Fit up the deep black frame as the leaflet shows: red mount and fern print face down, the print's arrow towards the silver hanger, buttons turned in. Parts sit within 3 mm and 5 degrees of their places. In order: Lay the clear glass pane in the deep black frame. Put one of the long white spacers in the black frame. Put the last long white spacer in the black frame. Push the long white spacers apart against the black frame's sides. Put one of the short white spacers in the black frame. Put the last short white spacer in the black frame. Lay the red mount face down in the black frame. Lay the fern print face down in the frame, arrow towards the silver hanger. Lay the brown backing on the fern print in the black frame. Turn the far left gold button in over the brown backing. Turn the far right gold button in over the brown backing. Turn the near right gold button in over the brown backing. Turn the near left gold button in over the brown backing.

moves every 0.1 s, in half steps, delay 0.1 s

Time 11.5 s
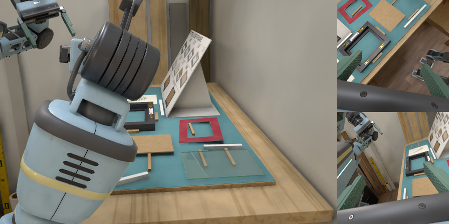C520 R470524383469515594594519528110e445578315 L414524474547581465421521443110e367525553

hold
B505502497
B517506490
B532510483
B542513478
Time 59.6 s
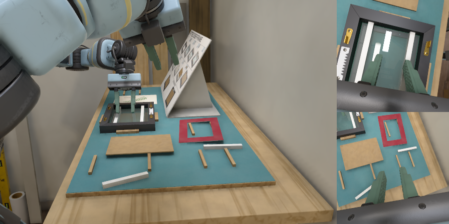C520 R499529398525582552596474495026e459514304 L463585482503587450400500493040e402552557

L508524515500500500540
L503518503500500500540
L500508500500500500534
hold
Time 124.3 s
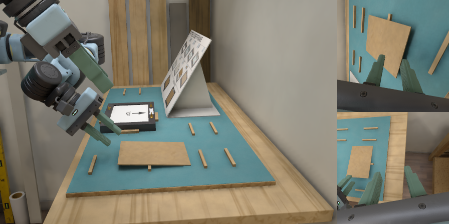C520 R475530360552582523534505406042e407512287 L464579417571571505430571495031e435533491

hold
hold
hold
L506516500500498500500
L514532501
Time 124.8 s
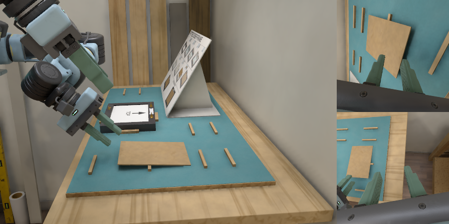C520 R475530360552582523534505406042e407513287 L464579417570571505429571495031e435533490

L514534501500498500500
L510528502
L506524500
L506520500
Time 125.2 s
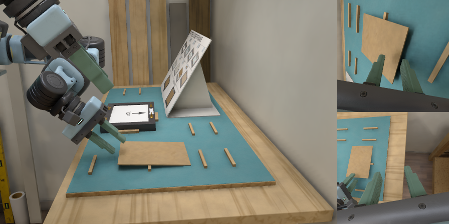C520 R475530360552582523534505406042e407513287 L467585417570571506430571494031e435537490

L508512500
L513504502
L515500502
L515498502
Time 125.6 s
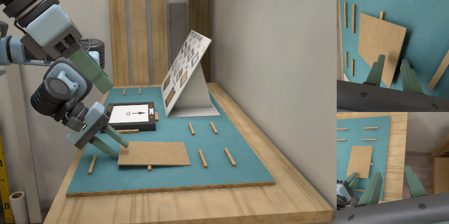C520 R475530360552582523534505406042e407513287 L469588417570571506430571494031e435538490

L511496501500500497500
L508494500500500494500
L506492500500500492500
L506488500501500489500
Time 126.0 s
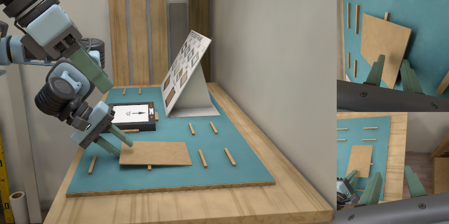C520 R475530360552582523534505406042e407513287 L471587417572569506431572494031e435538490

L506482500502500487500e502482493
L506478500502500487500e502472490
L508472500501500489500e502460493
L511466501e501462499
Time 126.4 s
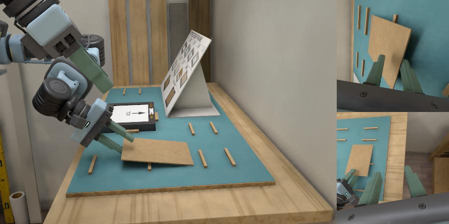C520 R475530360552582523534505406042e407513287 L473584417578563507438578494031e435534489

L514456501
L518448502500498500494
L522446504
L528450504
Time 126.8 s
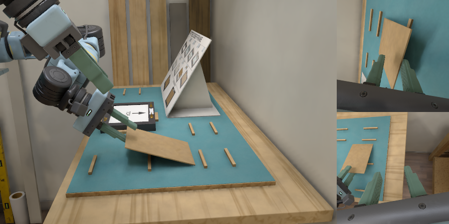C520 R475530360552582523534505406042e407513287 L475575417579561507440580494029e435527489

L531454505499500511500
L535454503497500521491
L538458503497502527500
L541462504496500528500
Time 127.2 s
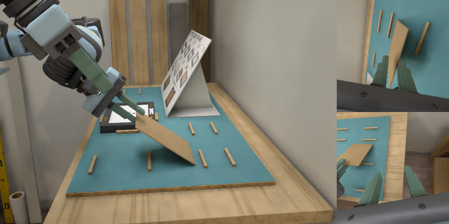C520 R475530360552582523534505406042e407513287 L482564418574567507434575493016e435521491

L542466505497500530500
L544468504497500530500
L548470505497500530500
L551474506497500530500
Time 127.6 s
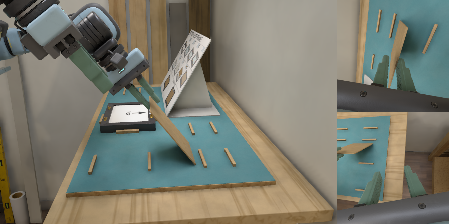C520 R475530360552582523534505406042e407513287 L491557419558581506419558492016e434517489

L554478506496500528500
L551482506497500527500
L537492505497500524500
L518504502498500518496
